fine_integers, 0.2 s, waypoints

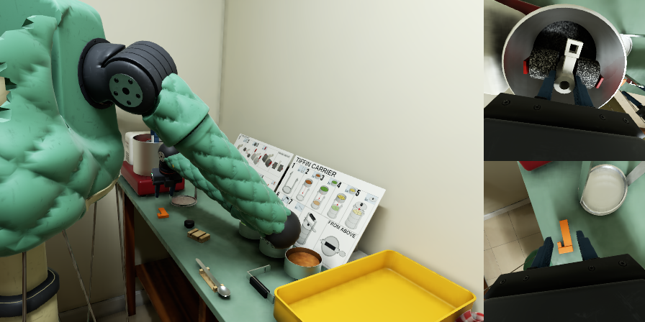R 549 -64 929, 32 28 -91, 66 -75 0, 46. L 798 113 1080, 0 0 -100, -67 -74 0, 34. Base. Camera -616 -657 1442, 93 23 -27, 26 -96 7
54851,-6352,92886,-27425,-10267,-6021,4598,79825,11325,107981,-29273,11311,33,3370,0,0,0

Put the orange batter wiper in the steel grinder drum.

54848,-6321,92943,-27428,-10269,-6020,4598,79829,11329,105705,-29379,11352,-54,2370,3,-3,-8
